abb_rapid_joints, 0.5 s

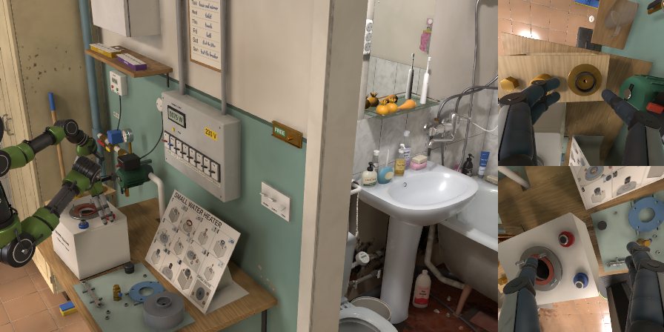R joints -15 2 113 31 -72 126, 542 -42 275, 30 7 -95, -38 -91 -18, 126, tips 0 -76 146, 12 74 147, -12 74 147. L joints 11 31 69 14 -58 158, 727 330 238, 7 2 -100, 99 -13 6, 61, tips 0 40 145, 12 -39 146, -12 -39 146. Torso joints 816. Base. Camera -408 -1610 1207, 68 62 -40, 67 -74 1
T_ROB_R: MoveAbsJ [-15.3,2.3,112.9,30.8,-72.5,126.0], vmax, fine, tool0;
T_ROB_R: g_MoveTo 126.1;
T_ROB_R: Set_thumb [0.0,-75.6,145.8];
T_ROB_R: Set_index [11.5,74.2,146.6];
T_ROB_R: Set_middle [-11.5,74.5,146.8];
T_ROB_L: MoveAbsJ [11.4,31.0,68.9,13.7,-58.0,157.6], vmax, fine, tool0;
T_ROB_L: g_MoveTo 61.4;
T_ROB_L: Set_thumb [0.0,39.7,145.2];
T_ROB_L: Set_index [11.5,-38.8,146.4];
T_ROB_L: Set_middle [-11.5,-38.8,146.4];
Set_torso [816.0];
Set_base [0.0,0.0,0.0];

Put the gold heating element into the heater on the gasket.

T_ROB_R: MoveAbsJ [5.5,-7.3,121.6,35.0,-69.3,119.7], vmax, fine, tool0;
T_ROB_R: Set_thumb [0.0,-75.5,145.8];
T_ROB_R: Set_index [11.5,73.6,146.7];
T_ROB_R: Set_middle [-11.5,74.3,146.9];
T_ROB_L: MoveAbsJ [9.5,36.2,57.4,10.4,-54.4,163.4], vmax, fine, tool0;
T_ROB_L: g_MoveTo 61.5;
T_ROB_L: Set_thumb [0.0,39.8,145.1];
T_ROB_L: Set_index [11.5,-38.7,146.5];
T_ROB_L: Set_middle [-11.5,-38.7,146.5];
Set_base [-0.1,0.0,0.0];
